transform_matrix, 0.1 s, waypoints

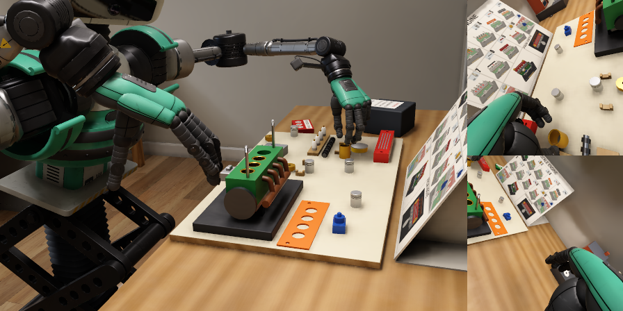R 459 -398 1028, 0 1 -100, 87 50 1, 96, tips 15 -12 123, 21 106 124, 4 106 125, -13 107 122, -28 104 102. L 568 288 870, -1 0 -100, -65 76 0, 35, tips 15 -22 125, 24 -72 125, 6 -72 126, -10 -40 66, -22 -39 60. Base. Camera 758 -907 1256, -35 87 -34, 93 36 -6
right matrix: -0.498 0.867 0.004 0.459 0.867 0.498 0.006 -0.398 0.003 0.007 -1.000 1.028; gripper: 0.096; thumb: 0.015 -0.012 0.123; index: 0.021 0.106 0.124; middle: 0.004 0.106 0.125; ring: -0.013 0.107 0.122; little: -0.028 0.104 0.102
left matrix: -0.763 -0.646 -0.009 0.568 -0.646 0.763 -0.001 0.288 0.007 0.005 -1.000 0.870; gripper: 0.035; thumb: 0.015 -0.022 0.125; index: 0.024 -0.072 0.125; middle: 0.006 -0.072 0.126; ring: -0.010 -0.040 0.066; little: -0.022 -0.039 0.060
base: 0.000 0.000 0.000

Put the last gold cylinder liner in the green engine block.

right matrix: -0.496 0.868 0.003 0.459 0.868 0.496 0.006 -0.398 0.003 0.006 -1.000 1.028
left matrix: -0.759 -0.652 -0.010 0.567 -0.652 0.759 0.002 0.289 0.006 0.008 -1.000 0.852; thumb: 0.014 -0.021 0.125; ring: -0.010 -0.040 0.065; little: -0.022 -0.040 0.060
base: 0.000 -0.001 0.000
